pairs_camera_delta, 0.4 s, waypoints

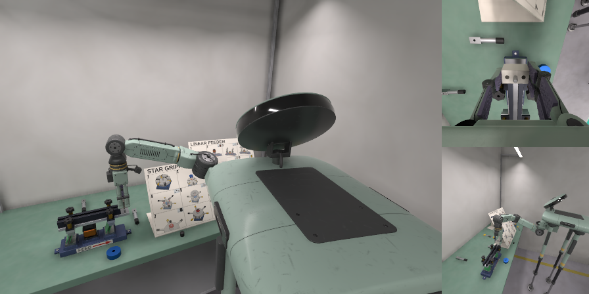R -410 223 995, -3 94 33, 46 31 -83, 45. Base. Camera 1580, 3 -94 -33

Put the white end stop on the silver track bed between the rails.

position x=+0 y=+11 z=+4 rotation rx=+0.4 ry=-0.4 rz=-0.3 grip=-9
